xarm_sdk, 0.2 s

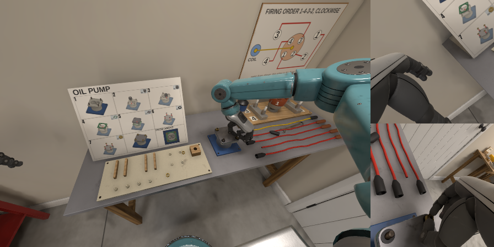R 440 -319 63, 0 0 -100, -81 -59 1, 3, tips 18 32 106, 18 57 108, 7 44 74. L 398 410 151, 0 0 -100, -100 0 0, 96, tips 15 12 123, 21 -106 124, 4 -106 125. Base. Head -14 44. Camera 169 -20 481, 69 -18 -70, -25 -97 0
right.set_servo_cartesian([439.5, -319.1, 62.9, 179.7, 0.0, -54.2])
right.set_gripper_position(27)
right.move_thumb(17.7, 32.3, 106.1)
right.move_index(18.5, 57.1, 108.1)
right.move_middle(6.7, 43.6, 73.9)
left.set_servo_cartesian([398.1, 409.6, 150.7, -180.0, 0.0, -89.9])
left.set_gripper_position(850)
left.move_thumb(15.2, 12.0, 123.1)
left.move_index(21.2, -105.7, 124.2)
left.move_middle(4.1, -106.2, 125.3)
base.move(0.0, 0.0, 0.0)
head.move(-14.2, 44.4)

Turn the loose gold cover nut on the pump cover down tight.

right.set_servo_cartesian([441.1, -317.5, 61.9, 180.1, -0.4, -75.7])
right.set_gripper_position(0)
right.move_thumb(18.8, 43.3, 101.1)
right.move_index(20.5, 48.1, 102.1)
right.move_middle(6.7, 43.6, 71.1)
left.set_servo_cartesian([398.2, 409.6, 150.6, -180.0, 0.0, -89.9])
base.move(0.1, 0.0, 0.0)
